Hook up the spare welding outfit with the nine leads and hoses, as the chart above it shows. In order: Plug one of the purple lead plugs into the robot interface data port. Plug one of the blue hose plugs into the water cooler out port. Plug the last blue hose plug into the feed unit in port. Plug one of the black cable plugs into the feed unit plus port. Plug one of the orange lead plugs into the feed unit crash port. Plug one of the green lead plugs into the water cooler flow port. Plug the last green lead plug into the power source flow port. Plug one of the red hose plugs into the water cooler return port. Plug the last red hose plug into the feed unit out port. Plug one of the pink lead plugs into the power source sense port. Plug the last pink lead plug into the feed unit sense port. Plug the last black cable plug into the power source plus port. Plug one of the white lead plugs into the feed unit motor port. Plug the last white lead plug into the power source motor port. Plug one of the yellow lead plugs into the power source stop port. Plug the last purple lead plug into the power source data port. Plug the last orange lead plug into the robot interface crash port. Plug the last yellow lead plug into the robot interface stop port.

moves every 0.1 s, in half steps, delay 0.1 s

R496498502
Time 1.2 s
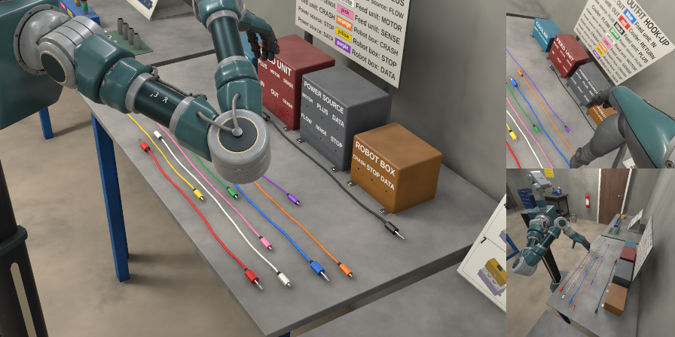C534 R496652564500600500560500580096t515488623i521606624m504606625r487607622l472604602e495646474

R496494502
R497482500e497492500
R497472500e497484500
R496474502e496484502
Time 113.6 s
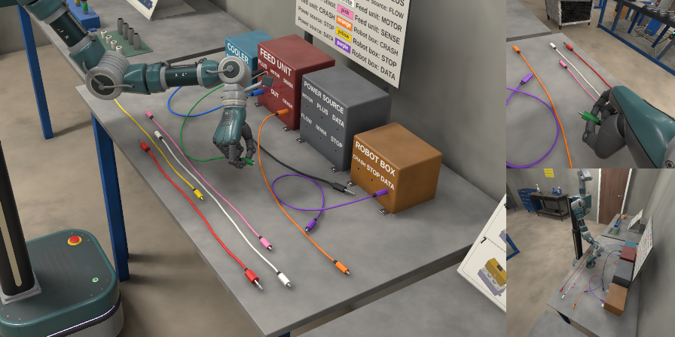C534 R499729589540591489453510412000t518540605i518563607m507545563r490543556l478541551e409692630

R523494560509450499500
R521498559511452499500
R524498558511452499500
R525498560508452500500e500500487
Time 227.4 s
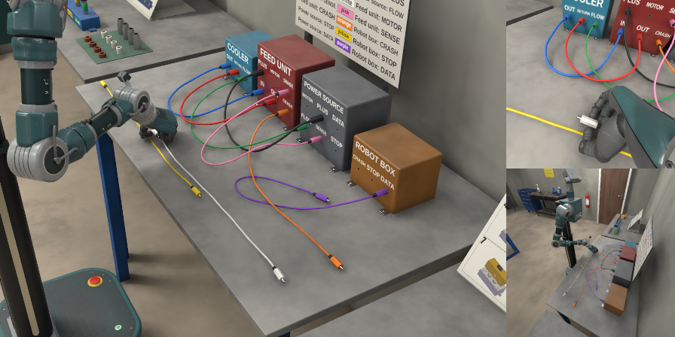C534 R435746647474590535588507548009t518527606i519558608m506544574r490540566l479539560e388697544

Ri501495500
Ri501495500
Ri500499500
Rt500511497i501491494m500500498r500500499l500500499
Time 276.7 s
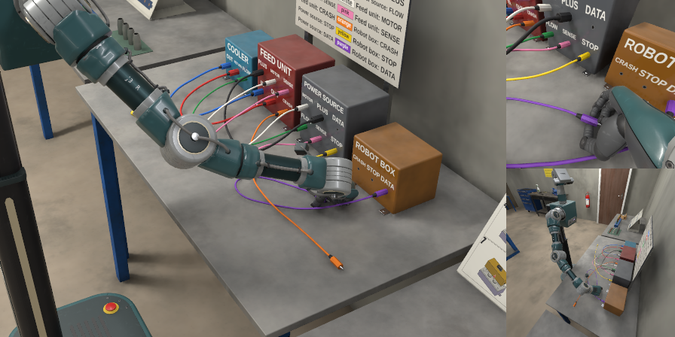C534 R543746572468591527565500576005t518532606i519561608m506543574r490540566l478539560e468676526

Rt499500500i499500500
Rt501507496i501492495m500500499r500500498l501500499
Rt502516490i503484489m500500497r500500497l501500497
Rt503522486i505479485
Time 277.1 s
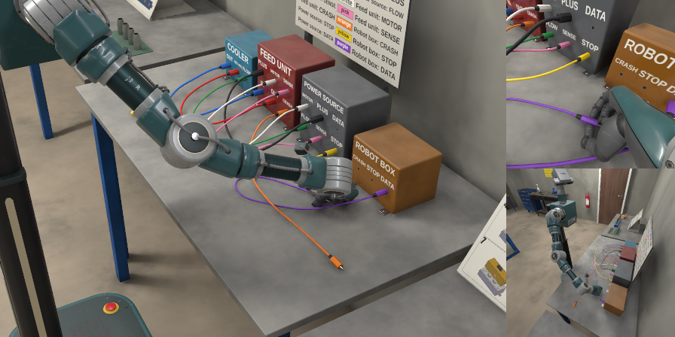C534 R543746572468591527565500576002t518534606i518558607m506543574r490540565l479539559e468676526

Rt502517490i503484489m500500497r500500497l501500497
Rt502514493i502485492m500500497r500500497l501500497
Rt501510496i501489495m500500497r500500497
Rt501509496m500500497r500500497l500500498
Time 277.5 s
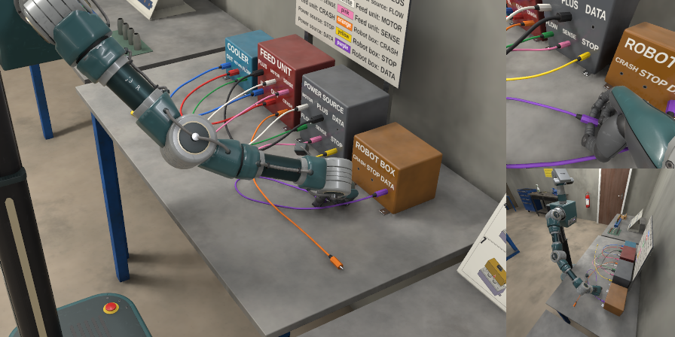C534 R543746572468591527565500576000t518535605i519558607m507543570r490540562l479539556e468676526

Rm500500497r500500497l500500498
hold
R498492501m500500497r500501498l500501498
R498480501
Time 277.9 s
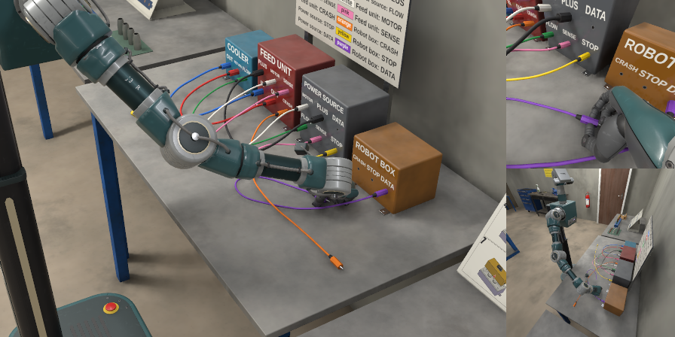C534 R543746572468591527565500576001t517534606i518557607m507543566r491540559l479539553e468676526

R498464501500508500500
R494454505498520501500t502510495m500501498r499501499l500501499
R491456510495532503500
R487464517494542505500t502511494r499501499
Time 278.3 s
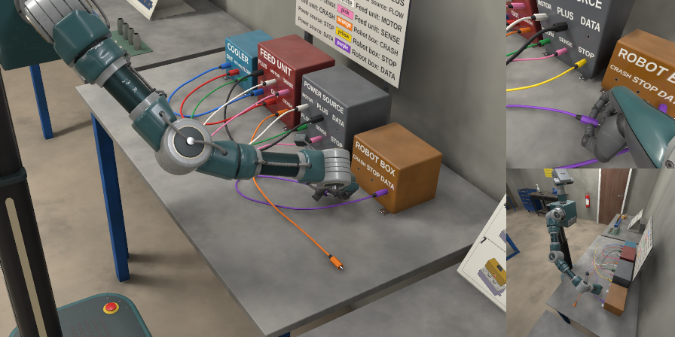C534 R543739573470591529572502570001t518534606i518557607m507544564r490541557l479541552e463676517

R487470521496548505500t502514492i503487492r500501499l500501499
R487474523497550503500t502516490i503484490m500501500
R487476523499548504500t502518489i504482488r500502499
R487476523498548506500t503520488i505481487
